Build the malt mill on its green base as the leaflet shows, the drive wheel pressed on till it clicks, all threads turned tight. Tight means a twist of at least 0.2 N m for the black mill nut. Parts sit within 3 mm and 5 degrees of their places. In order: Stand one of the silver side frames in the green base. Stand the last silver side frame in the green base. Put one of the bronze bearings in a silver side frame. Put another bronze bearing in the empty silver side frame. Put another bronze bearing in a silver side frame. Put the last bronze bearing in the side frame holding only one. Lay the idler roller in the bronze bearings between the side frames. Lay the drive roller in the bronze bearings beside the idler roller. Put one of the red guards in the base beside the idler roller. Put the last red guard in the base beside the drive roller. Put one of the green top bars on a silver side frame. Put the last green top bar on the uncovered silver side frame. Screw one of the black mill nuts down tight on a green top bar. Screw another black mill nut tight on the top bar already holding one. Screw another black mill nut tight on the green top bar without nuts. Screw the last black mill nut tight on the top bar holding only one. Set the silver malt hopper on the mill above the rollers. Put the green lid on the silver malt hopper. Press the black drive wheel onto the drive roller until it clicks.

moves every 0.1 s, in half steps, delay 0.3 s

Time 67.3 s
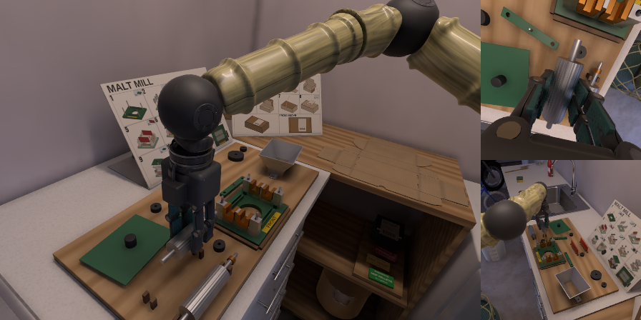C530 R488586336500600500586500449035e587498400

R559486590e580506550
R558494588e577510545
R550506575e563514537
R538516555
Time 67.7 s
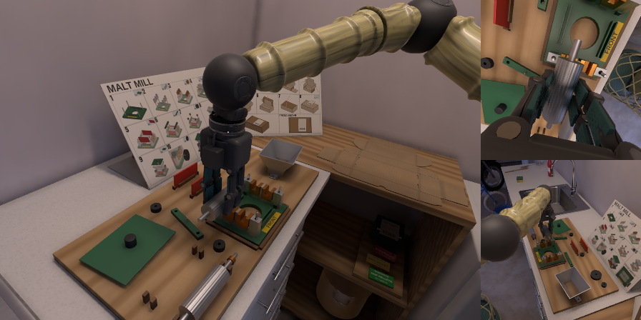C530 R499582353500600499586499449035e604496412

R523520533
R509518515
R503512502
R501504498
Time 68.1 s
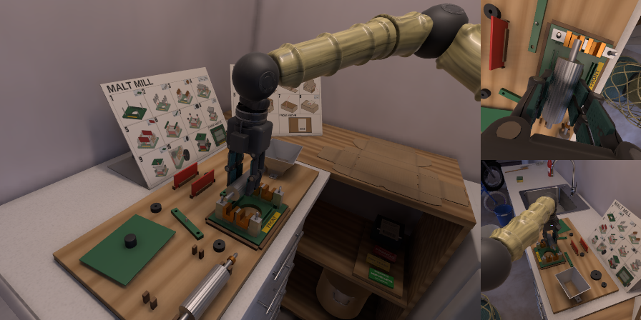C530 R511583372500600499586499449035e618499420

hold
hold
hold
hold
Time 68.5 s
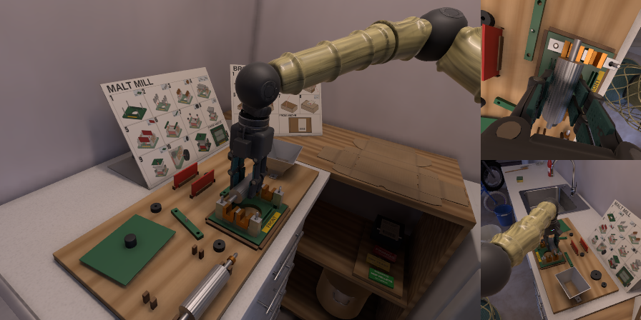C530 R512587374501600500586499449035e619501422

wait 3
R499506494
R499520494
R498526496
R498524499e492516504
R501518498
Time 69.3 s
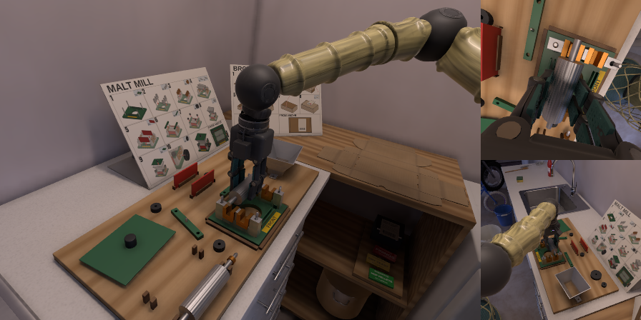C530 R512589374501600500586499449035e619501421

R503510500
R501502498
hold
hold
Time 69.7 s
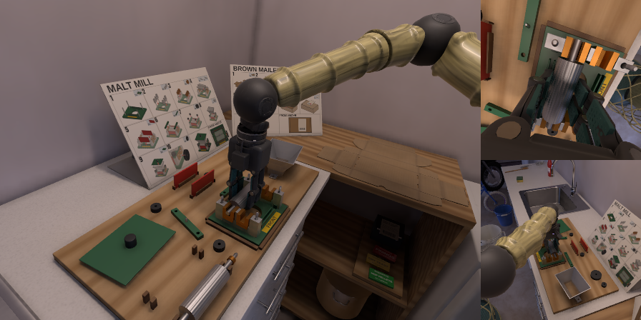C530 R512595373501600500586499449035e617504422

hold
R500500500500500500520
hold
hold
hold
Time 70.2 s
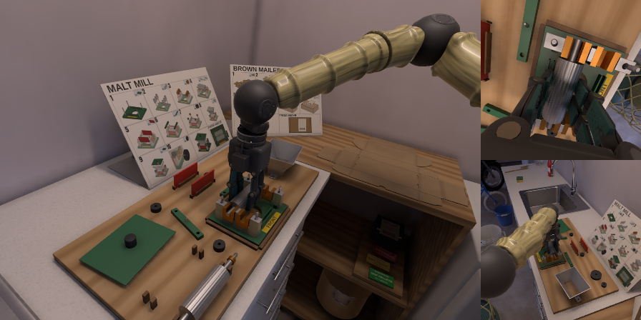C530 R512595373501600500586499449035e617504422

R501498498
R501480498
R500460497
R497446485
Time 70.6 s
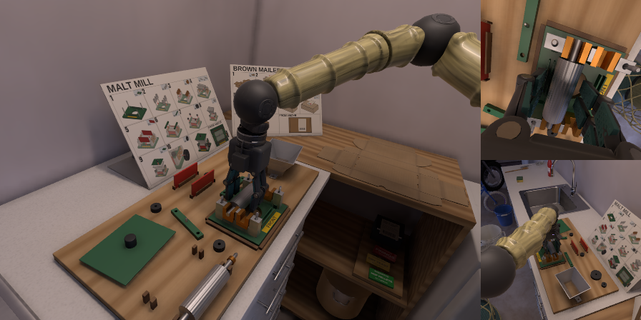C530 R512595373501600500586499449055e617504422

R492446465e490476484
R479462436e466480476
R473484408e444482464
R467498393e431482456
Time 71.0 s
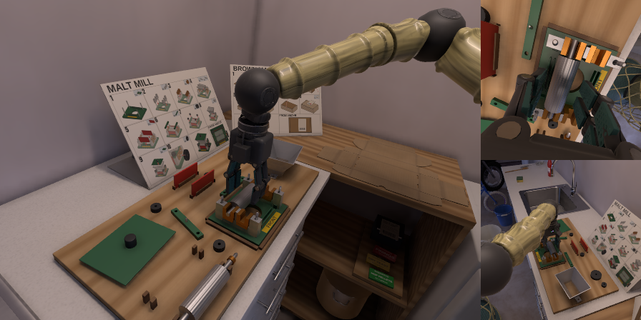C530 R512590373500600500586499449055e618500421

R467504390e427486453
R469508394e429490452
R470514395e428494449
R467514396e429496447
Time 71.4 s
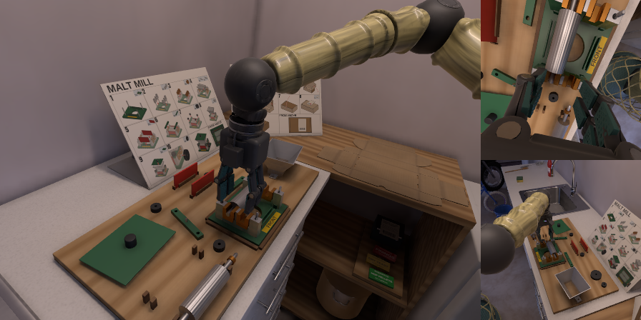C530 R507583355501600500586499449055e608496414

R469516400e432498447
R475518415e443502453
R482520435e456506463
R488518460
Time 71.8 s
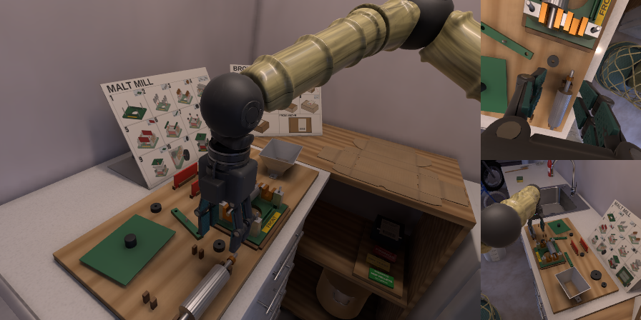C530 R500586332501600500586499449055e592494402

R493516477
R496510489
R500506497
hold
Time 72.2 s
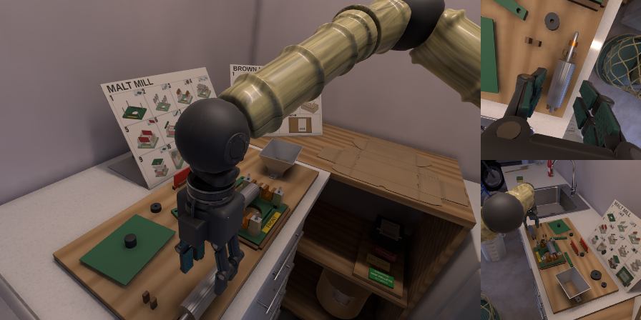C530 R496590318501600500586499449055e582495394

hold
hold
hold
hold
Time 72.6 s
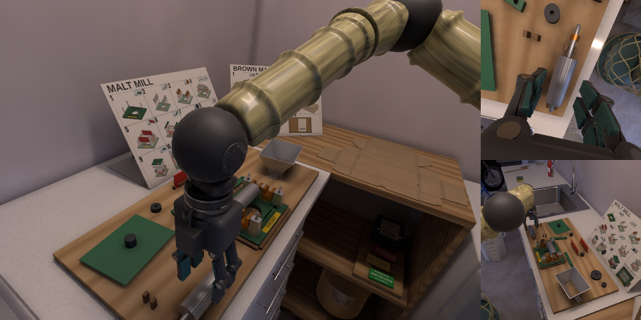C530 R496592316501600500586499449055e581495393

R500500500
R500502500
hold
R500500500
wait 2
R500516500500502500500
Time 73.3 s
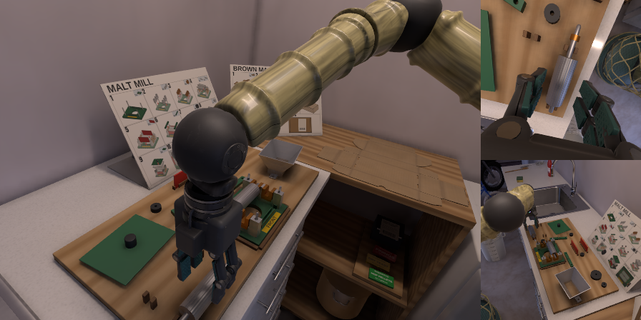C530 R496592316501600500586499449055e581495393

R500532500
R498538499e489520501
R498532499e490520503
R501524498
R501514498
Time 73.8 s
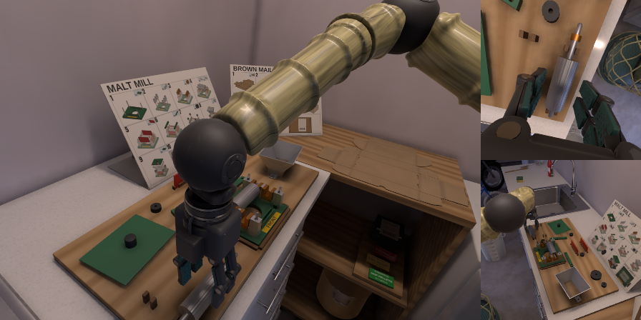C530 R496596317501600500586499448055e580496393

R501506498
R500504500
hold
hold
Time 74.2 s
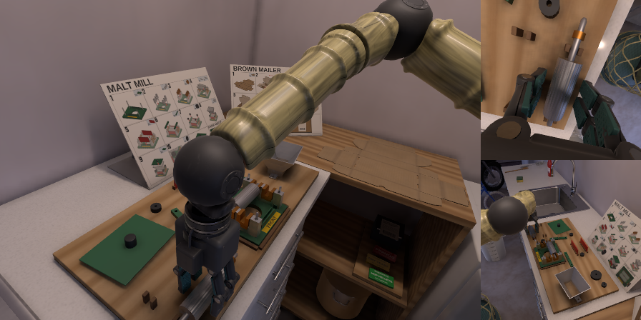C530 R496601316501600499586499448055e578499393

hold
R500498500500500500460
R500500500500500500460
R500500500500500500460
R500500497500500500461
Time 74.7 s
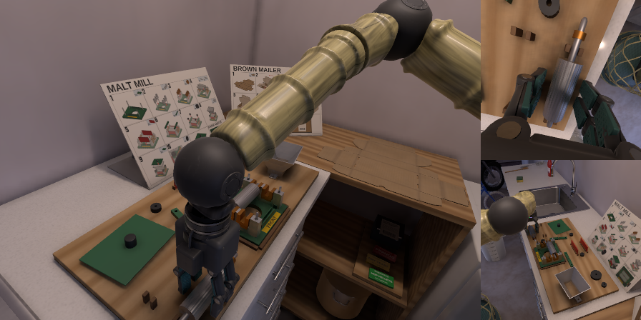C530 R496601317501600499586499448055e578500393

hold
hold
R498488499
R500466500
R507440511503500505500e528468509
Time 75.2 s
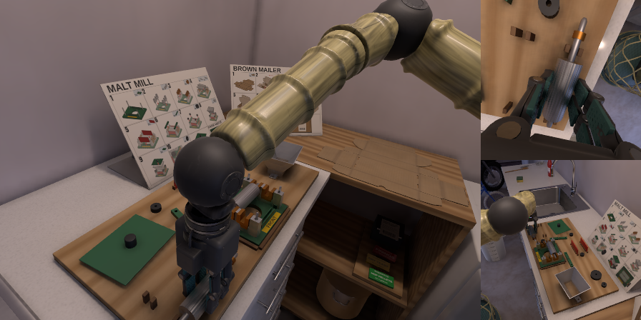C530 R496601317501600499586499448035e578500393

R520420533509500512500e554450522
R533418559512500520500e579440532
R544434580516500528500e599442542
R551456591519500530500e605450544
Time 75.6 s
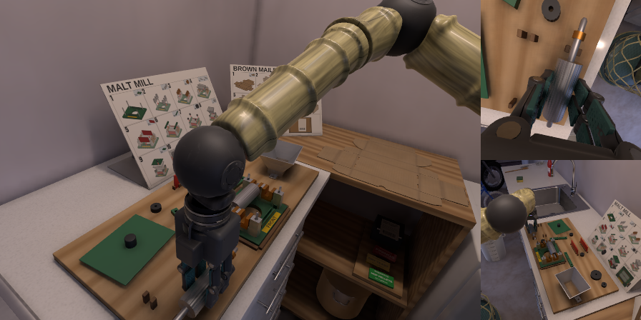C530 R496596317499600500586501448035e581496393

R553470595521500532500e606460543
R553476595523500533500e606472543
R554482596523500533500e608486547
R554488596521500534500e605498544
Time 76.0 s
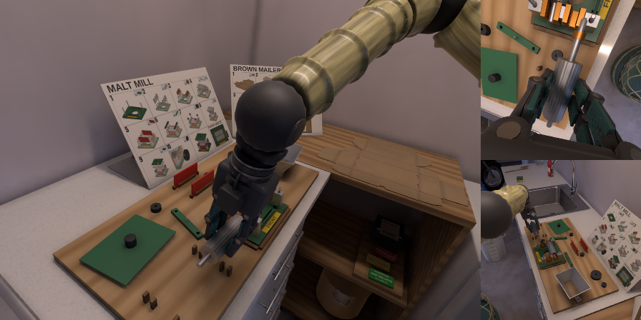C530 R504583333480597511583523450035e600485402

R551500593521502532500e598512546
R542512579517502526500e577528545
R532524556512500520500e550534534
R520530533509500512500e523528523
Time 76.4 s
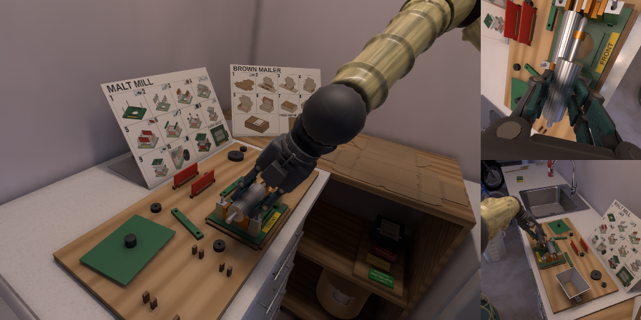C530 R515580354456586526574550456035e623482412

R509526515505500507500
R503514502
R501504498
R501500498
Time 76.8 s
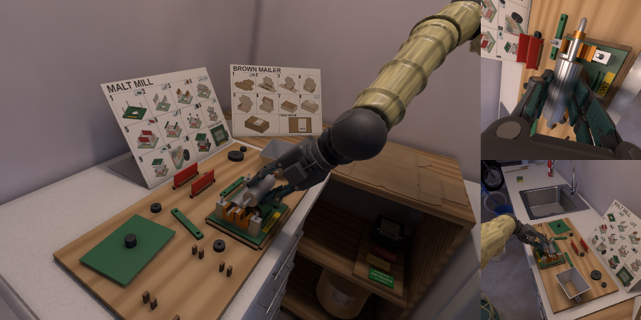C530 R522584367444576533565565461035e635488421

hold
hold
hold
hold
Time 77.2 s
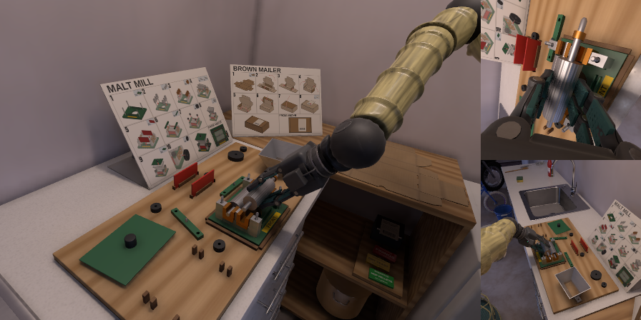C530 R522587368443575534564566461035e635490421

hold
hold
R501494496
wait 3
R501514498503500500500
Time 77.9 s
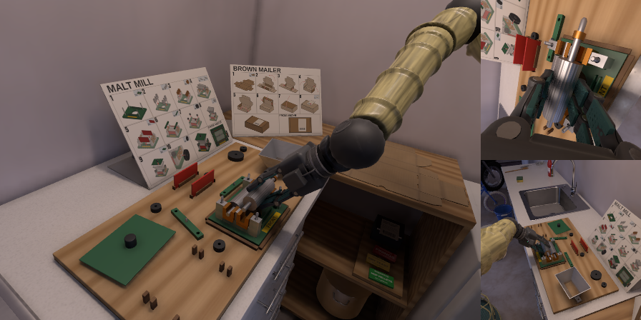C530 R522587368443575534564566461035e634490421

R501532498
R500534497
R501522498
R503510500
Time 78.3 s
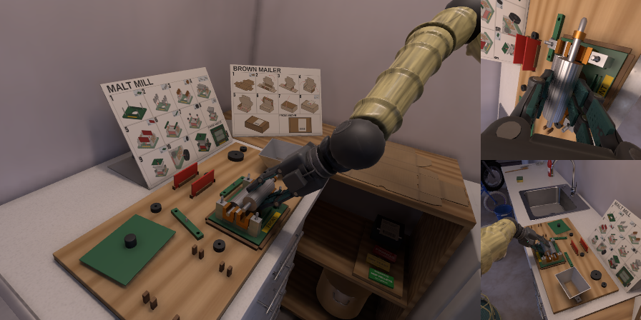C530 R522587368443575534564566461035e633490421

R501504498
hold
hold
R501500498502500501510
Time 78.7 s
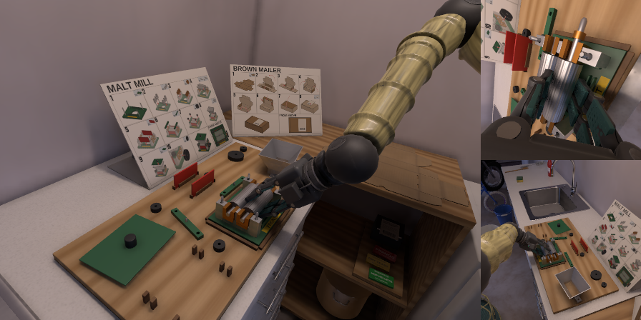C530 R522595368444575534565566462035e630493422

hold
hold
hold
R505500497
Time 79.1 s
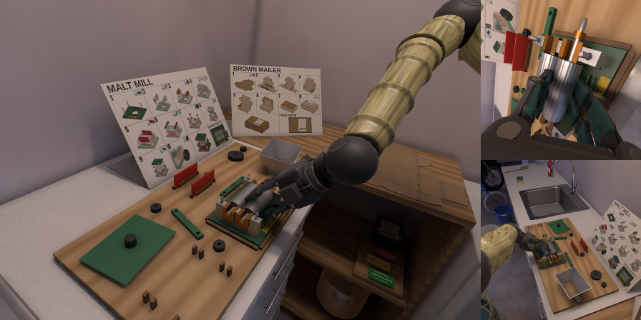C530 R522595368443575534564567462037e630493422

R515488491
R524472486e522484497
R522456484500500497500e528478497
R508450493497500495500e527472491
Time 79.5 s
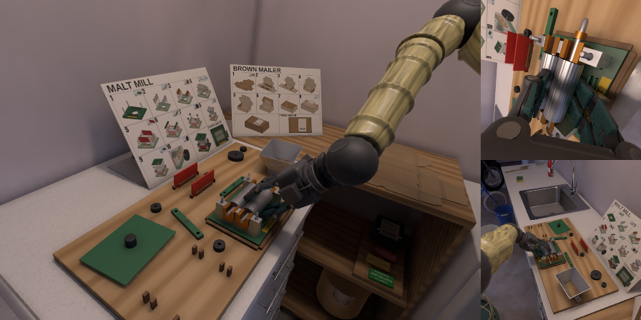C530 R522595368442574535564567462044e630493422

R472456519489502481500e515470487
R438468543482502471500e492478484
R416482556477500464500e465492486
R410494559476498463500e446510491
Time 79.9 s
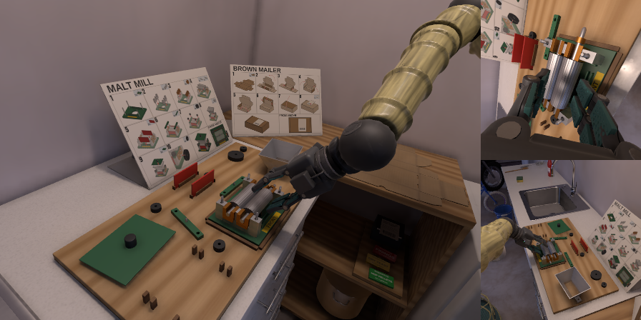C530 R525586366445577533566564461045e635488421

R413504559477500464500e429526493
R416510559477500464500e418538491
R417512554477500464500e410546488
R421514552479500468500e408550484
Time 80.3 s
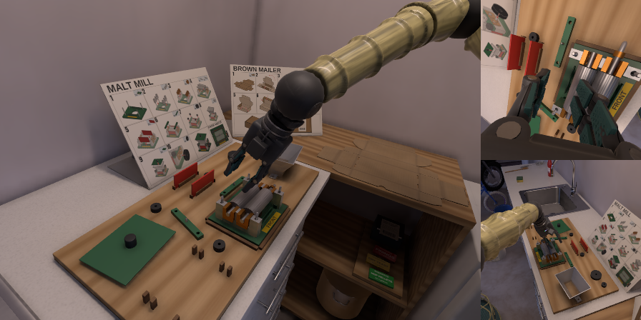C530 R507583378468593520580538453045e629487418

R435516543484500475500e420546483
R454518533489500481500
R472518519493500489500
R485514509498500496500
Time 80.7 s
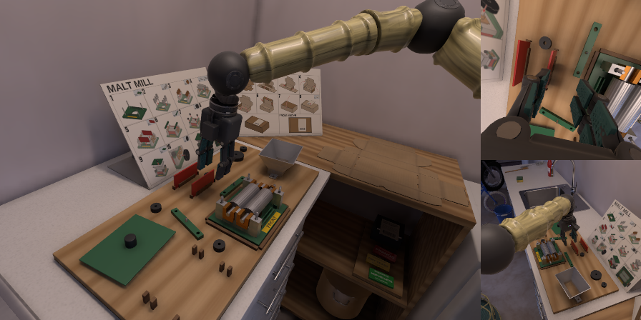C530 R490585390493600504585508449045e610496415

R495508503
R499504502500500500500
hold
hold
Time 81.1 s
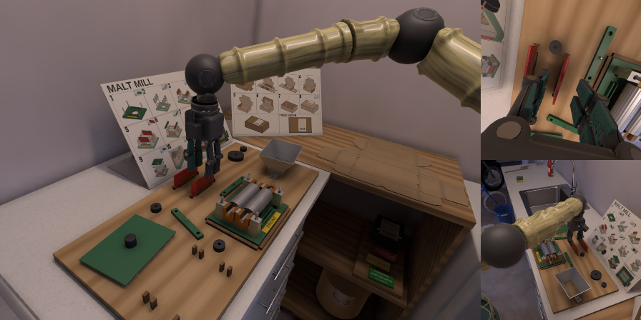C530 R484589394501600499586499449045e600503412

hold
hold
R501514498
R501526498502500501500
R501528498
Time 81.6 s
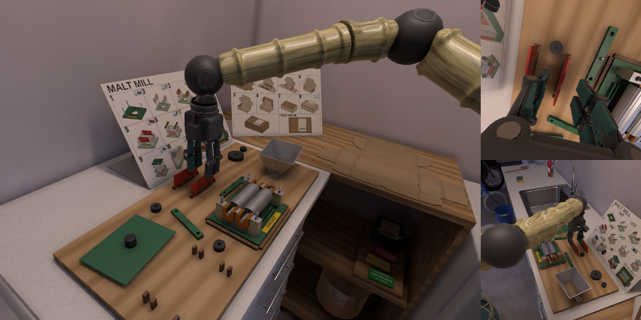C530 R484590394501600499586499449045e600503412

R500518500
R501510498
R498504499
R498502499
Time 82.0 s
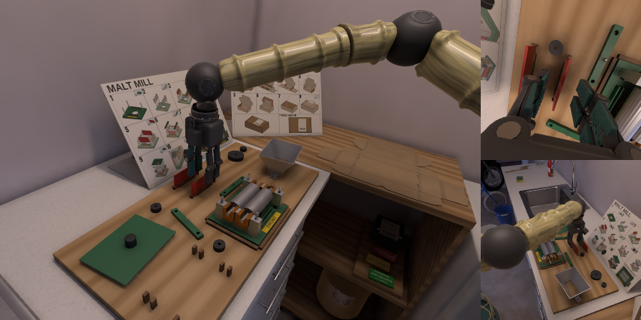C530 R484594394500600500586500449045e599504413

hold
hold
hold
R501500498500500500460
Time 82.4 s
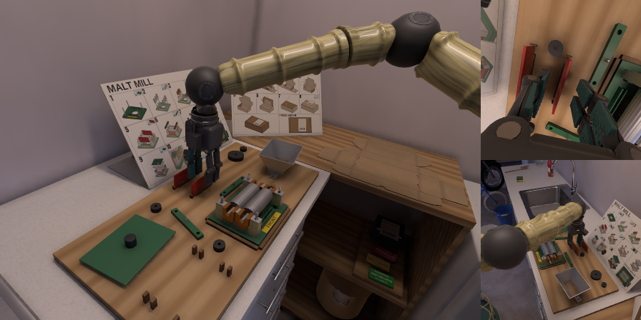C530 R484595394500600500586500449045e599505413

R501500498500500500460
R500498500500500500460
R500498500500500500473
hold
hold
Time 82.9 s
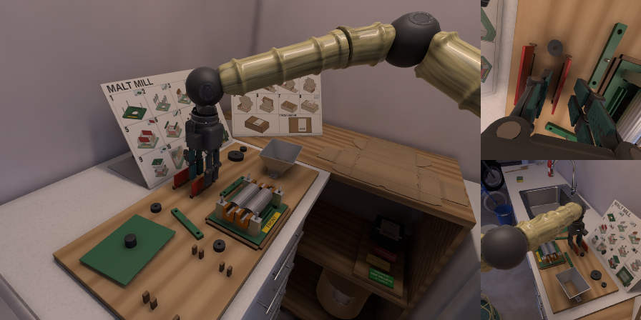C530 R484595394500600500586500449027e599505413

R500488497
R500468497e503492500
R517450485496500489500e501488496
R542444462488498470500e490486487
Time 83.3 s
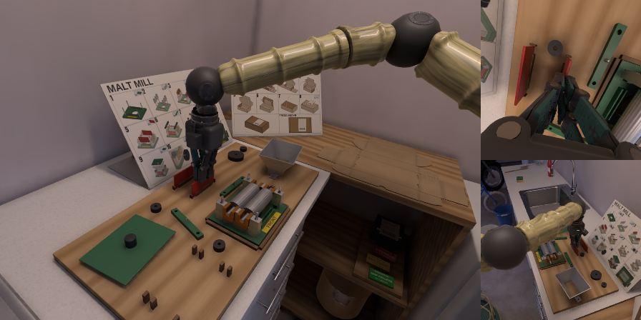C530 R485595394500600500586500449003e599505413

R560448446482498455500e479490481
R568458439478498450500
R561486448482498455500
R540518468488498470500
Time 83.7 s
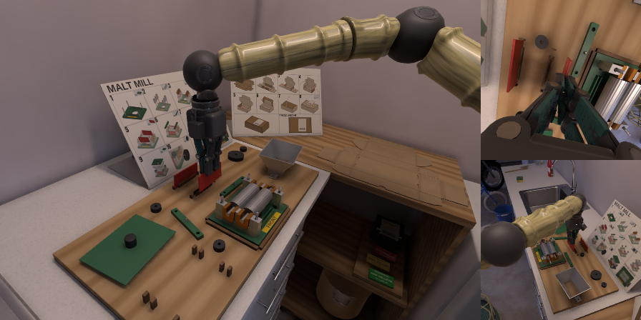C530 R490585389514599495585486450003e599502412

R520534485492500484500
R508530493
R502518497
R501510498
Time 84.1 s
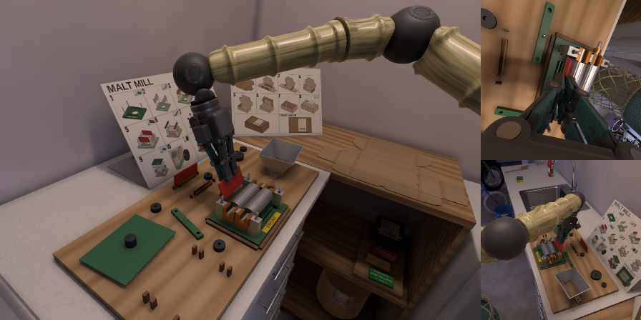C530 R501584380539591485578459454003e595502409

hold
hold
hold
hold
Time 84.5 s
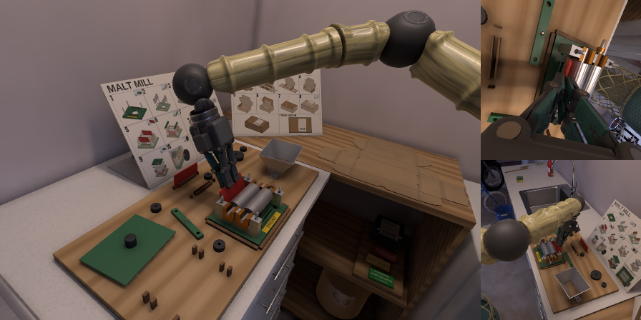C530 R502588379540590484578457454003e593505409

R501504498501500498500
R501510498
R500512500
hold
R497502500500500503500
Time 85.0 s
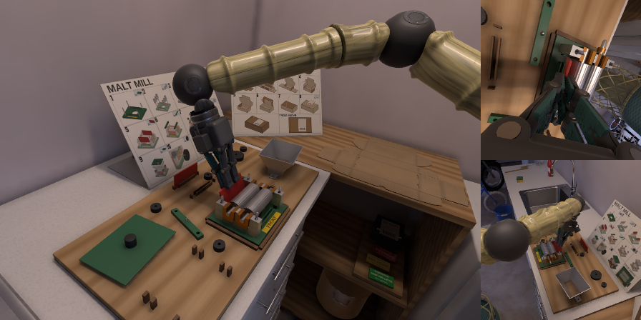C530 R502588380540590484578457454003e593505409

R496502499503500505500e506502505
R502500494509500512500
R507498491512500520500
R513498490513502525500
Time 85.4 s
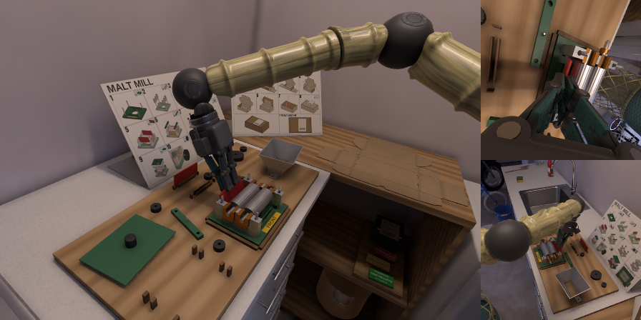C530 R501590380540590484578457454003e593505409

R516500490512502527500
R516504492507500526500
R514504495504500521500e547496524
R508504499500500513500e532506520
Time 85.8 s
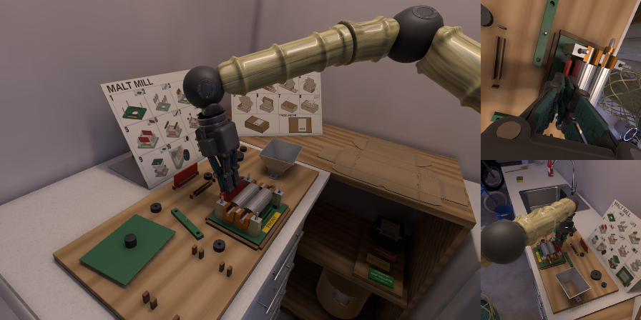C530 R503590378528596492582472450003e599501411

R506502502498500506500
R503502500496500502500
R501500498
hold
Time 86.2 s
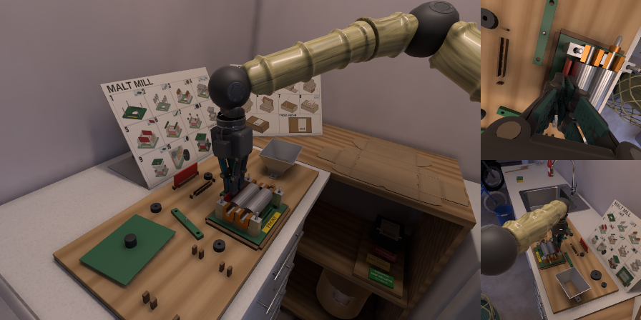C530 R505591378511599495585488449003e609499416

hold
R501498498501500498510
R501498498501500498508
hold
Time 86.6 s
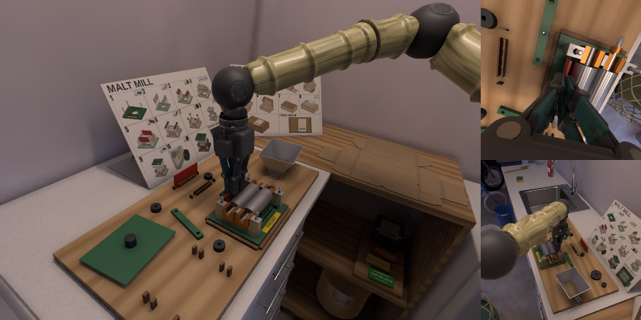C530 R506591378510599494585488449003e610499417

hold
R499490502
R493472505
R472464519500500503500
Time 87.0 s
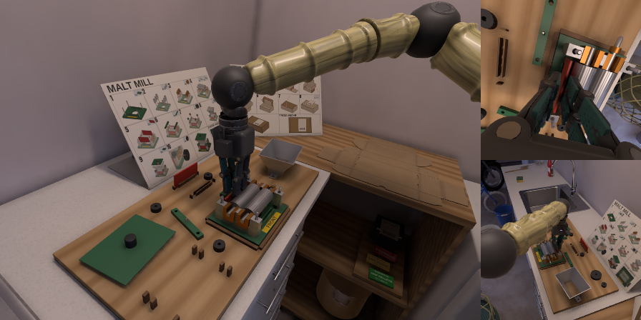C530 R506591378510599494585488449013e610499416

R442472538502500504500e476504489
R420490554503500505500e455516483
R411502562505498507500e446522481
R412506561505498509500e445526480
